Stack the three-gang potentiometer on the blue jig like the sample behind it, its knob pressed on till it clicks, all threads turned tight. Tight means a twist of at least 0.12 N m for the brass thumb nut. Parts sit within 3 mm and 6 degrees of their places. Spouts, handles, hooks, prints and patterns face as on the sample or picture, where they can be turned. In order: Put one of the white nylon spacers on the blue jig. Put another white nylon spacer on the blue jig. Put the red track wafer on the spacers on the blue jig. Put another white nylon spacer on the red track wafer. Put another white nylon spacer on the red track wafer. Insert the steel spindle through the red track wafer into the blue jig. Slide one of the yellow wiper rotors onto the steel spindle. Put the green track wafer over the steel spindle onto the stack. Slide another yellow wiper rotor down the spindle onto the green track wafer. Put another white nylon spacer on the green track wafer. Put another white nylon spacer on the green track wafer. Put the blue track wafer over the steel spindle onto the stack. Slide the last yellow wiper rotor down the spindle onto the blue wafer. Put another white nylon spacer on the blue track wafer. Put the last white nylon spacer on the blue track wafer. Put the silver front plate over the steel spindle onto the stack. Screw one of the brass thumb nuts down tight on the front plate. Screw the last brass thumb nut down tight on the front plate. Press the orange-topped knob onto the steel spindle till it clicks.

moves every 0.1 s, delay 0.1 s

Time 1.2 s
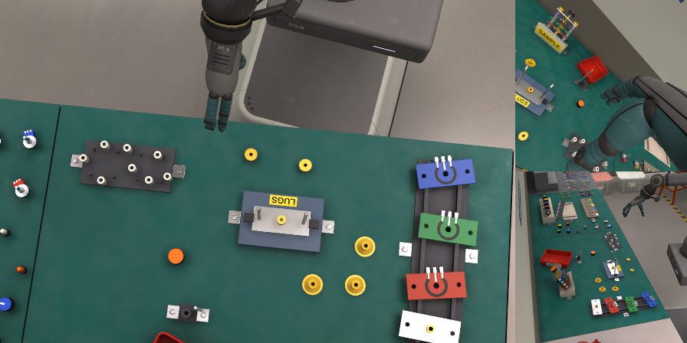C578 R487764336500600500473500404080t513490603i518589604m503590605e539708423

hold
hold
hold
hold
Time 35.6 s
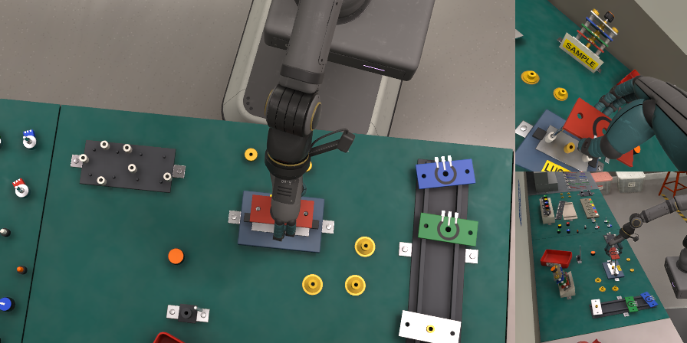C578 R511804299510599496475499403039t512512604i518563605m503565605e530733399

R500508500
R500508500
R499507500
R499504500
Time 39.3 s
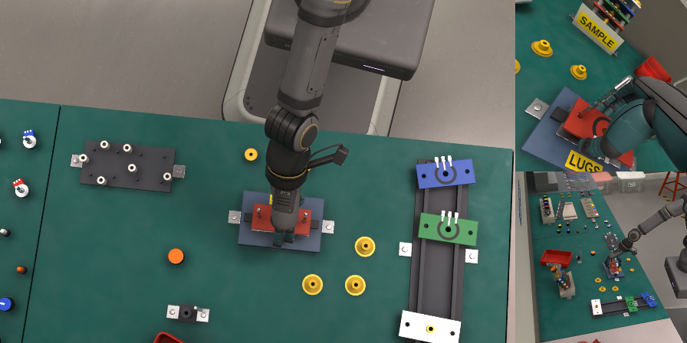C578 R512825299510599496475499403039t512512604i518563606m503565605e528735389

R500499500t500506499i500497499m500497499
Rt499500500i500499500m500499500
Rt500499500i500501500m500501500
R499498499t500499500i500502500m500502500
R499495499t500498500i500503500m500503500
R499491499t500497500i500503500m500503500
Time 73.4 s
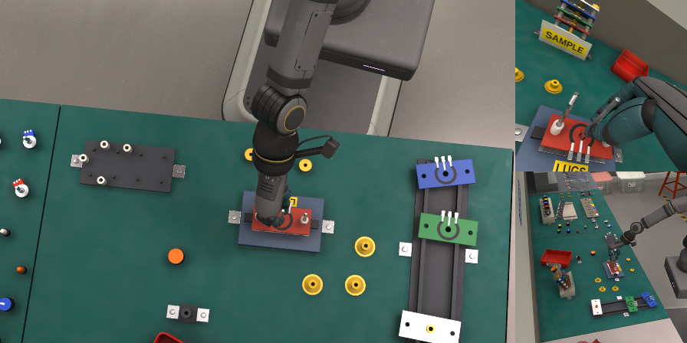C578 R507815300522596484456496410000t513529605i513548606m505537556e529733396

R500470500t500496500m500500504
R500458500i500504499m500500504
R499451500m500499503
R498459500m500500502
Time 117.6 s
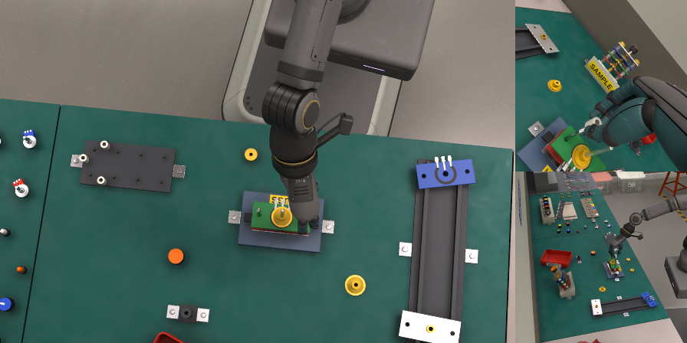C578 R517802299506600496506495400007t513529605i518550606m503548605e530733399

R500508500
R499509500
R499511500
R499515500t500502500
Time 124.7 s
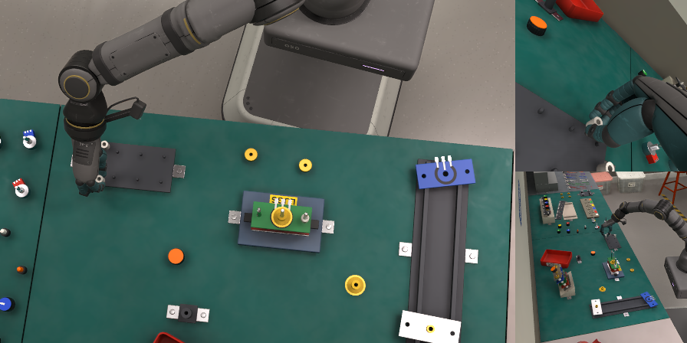C578 R432825317505600491473493404006t513530604i518549605m503549605e503752371

R553456488t500504499i500496499
R563459486t500505499e548466524
R569463484500500500500t500506498i499495498
R571466483t501506498m500499499
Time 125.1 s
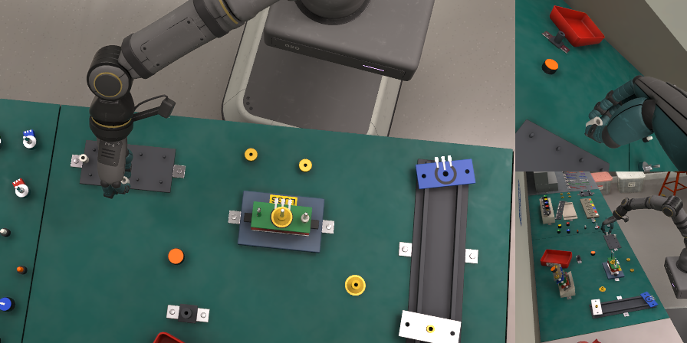C578 R446813314504600491473493404006t512530604i518548605m503549605e513745375

R573469483
R573471483501500500500t501505499i500496499
R574472483t502507498i500494498m500498499
R573474483500500501500t502509498i500493498
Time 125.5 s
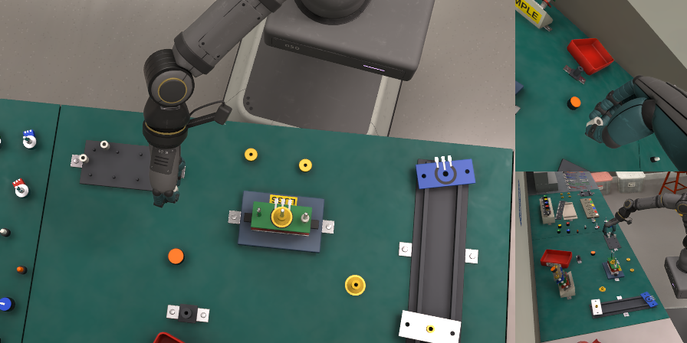C578 R471803308504600492473493404005t512530604i518548605m503549604e527735390

R571476483
R565481485t501507498i499494498
R555488487500500500500t501505498i499495498m501498500
R540493490t501503499i499496499m501499501
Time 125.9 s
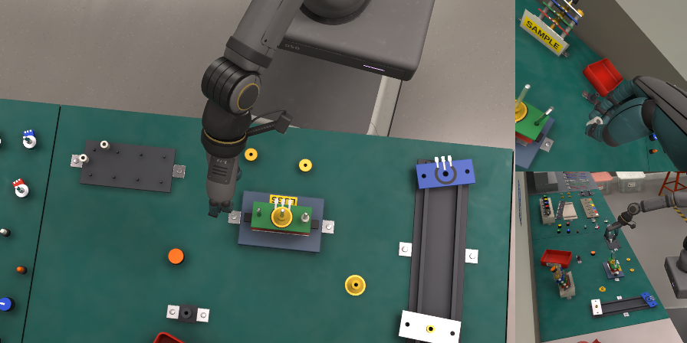C578 R489797304503600492473493404005t512531604i518548605m503549604e528733399

R524497494t501503499i500497499
Rt501503499i500498499
Rt500502499i500498499m500500499
Rt500501500
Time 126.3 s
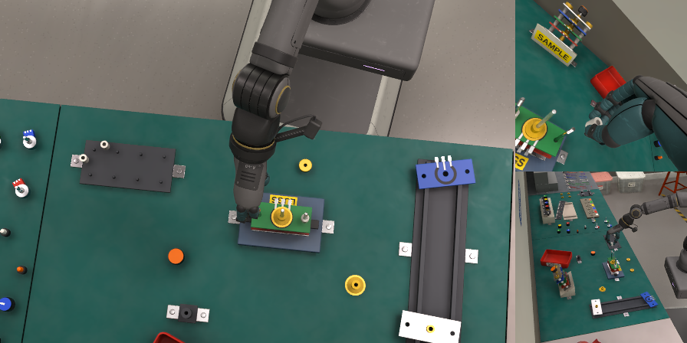C578 R497796302503600492472493404006t513530604i518549605m504549605e528732402

Ri500499500
Rt501504499i500497499
R501503499t501506499m500499500
R504508498502500500500t501505499
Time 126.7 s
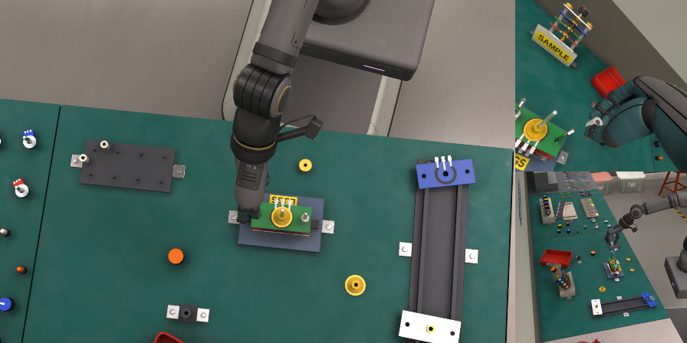C578 R497796302503600492472493404007t513529604i518548605m504549604e528732402

R506512498t501504499
R505514498
R503514499t500503499
R501512499t500502500i500498500
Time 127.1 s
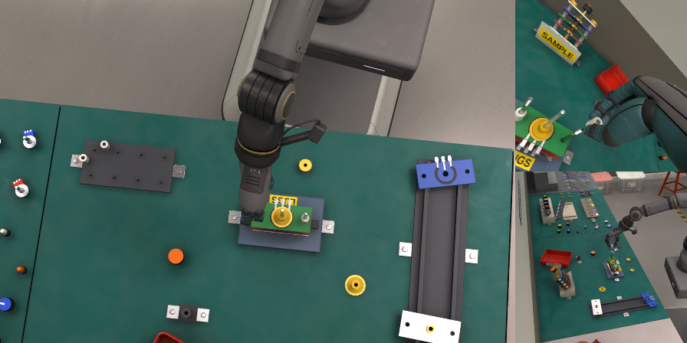C578 R499800301503600493472494404006t513530604i518549605m504549605e529732400

R500511500
R500509499t500501500m499500500
R500508500i499499499
R499508500
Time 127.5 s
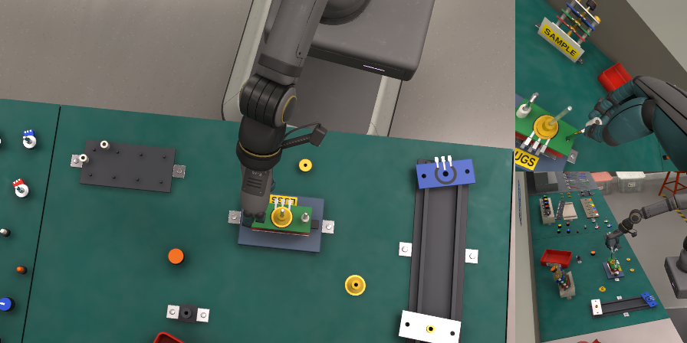C578 R499803301503600494472495404007t513529605i518548606m503549605e530733399

R499510500
R499513500i500499500m501500500
R499518500
R499522500
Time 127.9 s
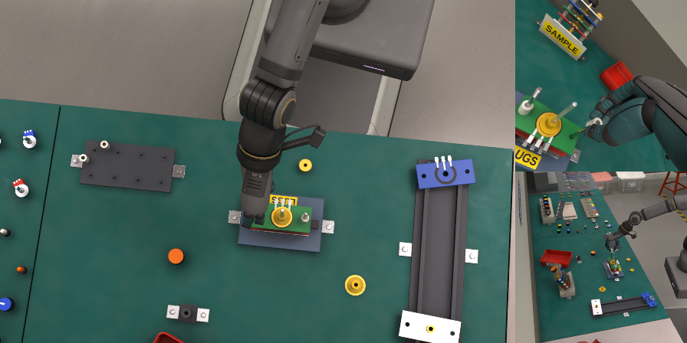C578 R499806301503600494472495404007t513529605i518549606m503549605e530733398

R499525499
R500526500
R499523500
R500519500
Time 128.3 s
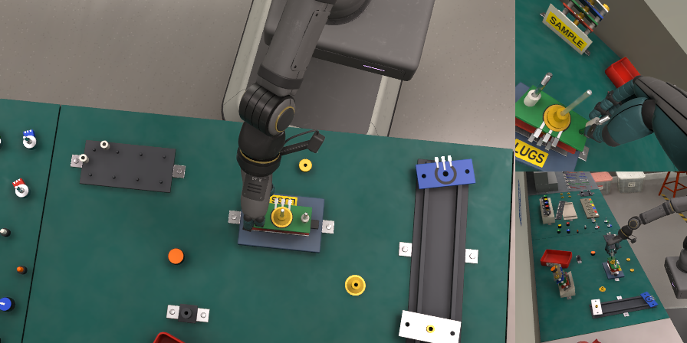C578 R499813301503600494472495404007t513529605i518549606m504549605e531733395

R499514500
hold
hold
hold
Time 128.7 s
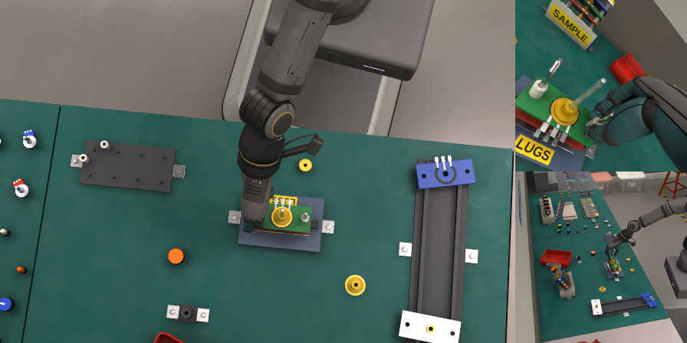C578 R499817301503600494472495404007t513529605i518549606m504549605e531734392

Rt500501499
R500500500
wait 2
Rt500501500i500499500
R500499500t500501500i500501500
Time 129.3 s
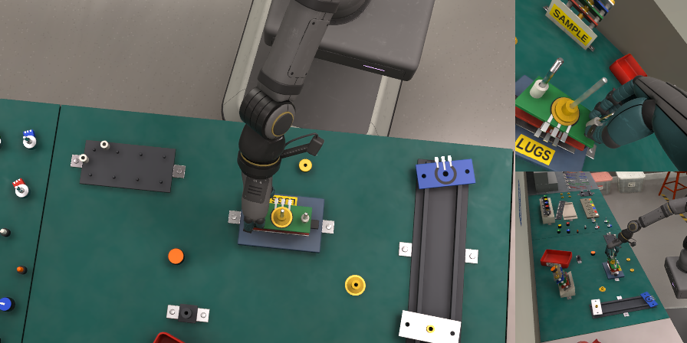C578 R499817301503600494472495404007t513529604i518549606m504549605e531734392

Rt500499500m500501500
R500496499t500498500i500502500m500502500
R500485499t500497500i500503500m500503500
R501469499t500497500i500503500m500504500
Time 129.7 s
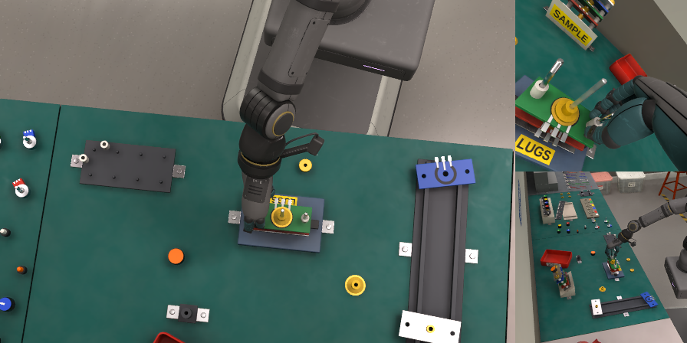C578 R499816301503600494472495404011t512527604i518551606m504551605e531734393

R505452501501499500500t500492500i500509500m500509500
R513442504501498500500t500487500i500513500m500513500
R529446508501496500500t500483500i500517499m500517500
R546457513501494499500t500482500i500517499m500517500
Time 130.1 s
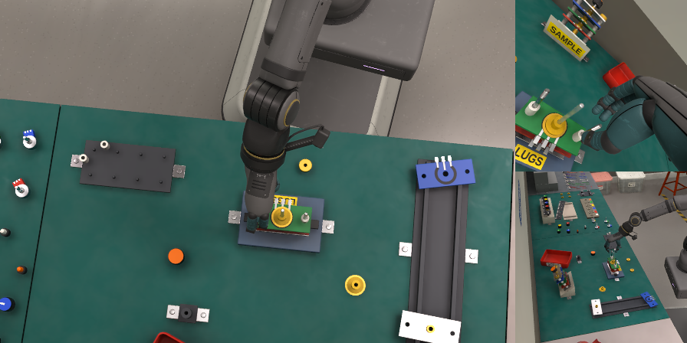C578 R502801302503600494474495403035t512516605i518564606m504564605e529732401

R561471516501493499500i500512500
R570483518501492499500
R574491518501492499500
R575499518501492499500
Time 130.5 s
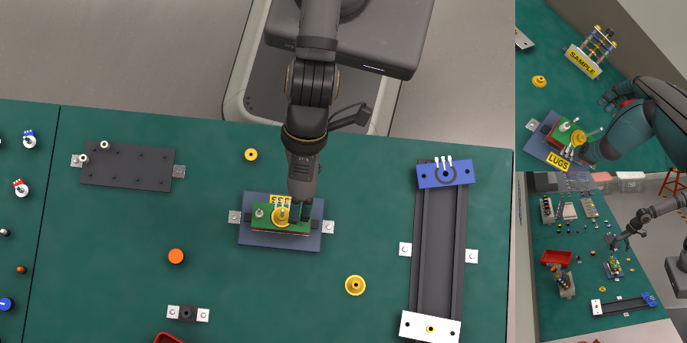C578 R522794307505600495482496402059t512503605i518576606m504575605e525732412

R575505519501492499500e497501512
R575510518501491499500e499500506
R574516518501491499500
R573522518501491499500
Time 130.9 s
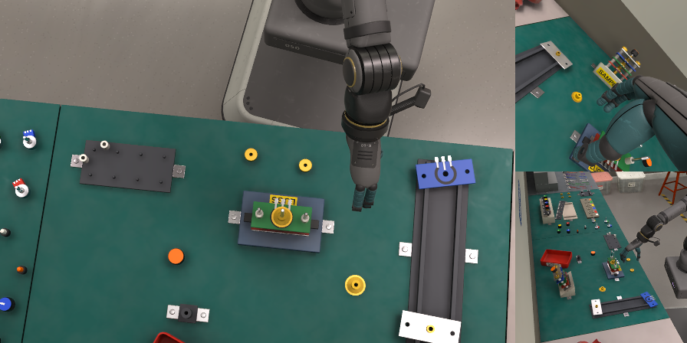C578 R544796312505600496490497401060t512503604i518576606m504575605e525732414

R569531517501491499500
R564538516501491499500
R553545514501492499500
R542549511501493499500
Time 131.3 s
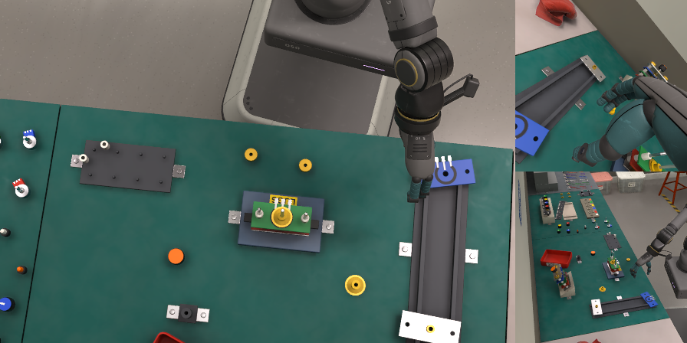C578 R564806316506600498499498400060t512503604i518576606m504575605e529732411

R528547508501494499500
R517541505501495499500
R509528502501496499500
R503516501
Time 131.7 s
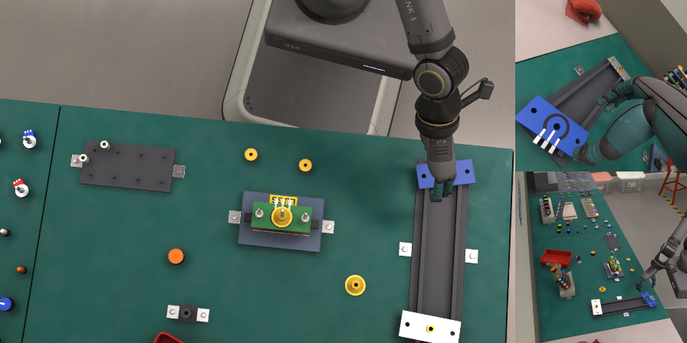C578 R572819318506600499505499400060t512503604i518576606m504575605e534732404

hold
hold
hold
hold
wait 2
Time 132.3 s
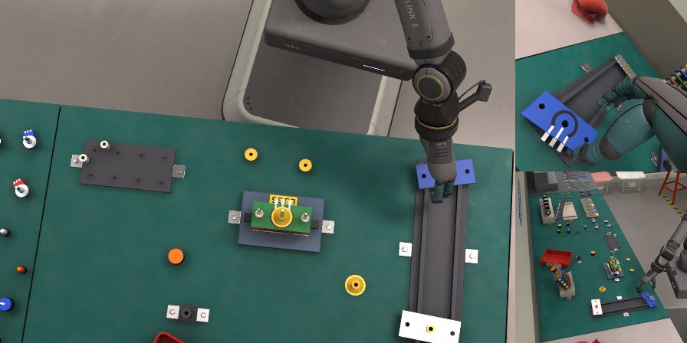C578 R572821319507600499506499400060t512503604i518576606m504575605e534732404

R499499499
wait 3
R499504500
R499508500
R498513500500501500500
R498515499
